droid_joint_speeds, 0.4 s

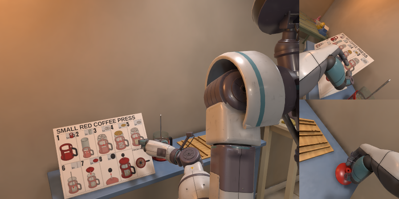R joints 59 38 -32 82 63 -66 -23, 815 -278 51, 0 0 -100, 76 65 0, 27, tips 21 34 153, 34 81 154, 9 81 154. L joints -9 12 -4 138 -62 -52 141, 504 331 168, 98 -1 -20, -4 -99 -15, 9, tips 24 -37 133, 26 -79 135, 9 -54 93. Torso joints 495. Base. Camera -525 583 699, 93 -23 -29, -25 -97 -3

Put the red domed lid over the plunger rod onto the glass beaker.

[-0.01, -0.01, 0.00, -0.02, 0.00, 0.02, -0.01, 0.79, 0.000, 0.000, 0.000, 0.000, -0.004, 0.000, 0.000, -0.002, 0.000, 0.00, 0.00, 0.00, 0.00, 0.00, 0.00, 0.00, 0.92, 0.000, 0.000, 0.000, 0.000, 0.000, 0.000, 0.000, 0.000, 0.000, 0.000, 0.000, 0.000, 0.000]
